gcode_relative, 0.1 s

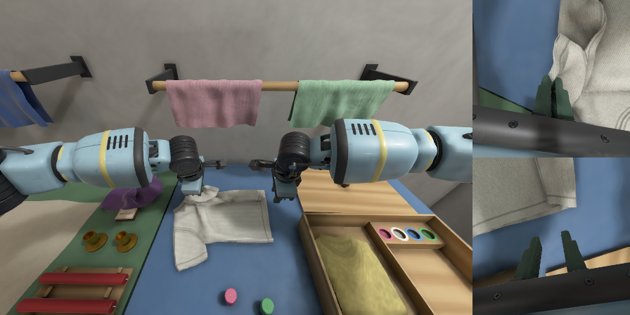R 548 -130 68, 21 0 -98, 98 -2 21, 29. L 584 125 60, 34 0 -94, -94 1 -34, 4. Base. Head 0 38. Camera 215 0 481, 79 0 -61, 0 -100 0

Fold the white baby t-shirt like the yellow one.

T2 G91 G1 X0.1 Y-0.3 Z4.4 A0.0 B-1.9 C-0.1 S0.7
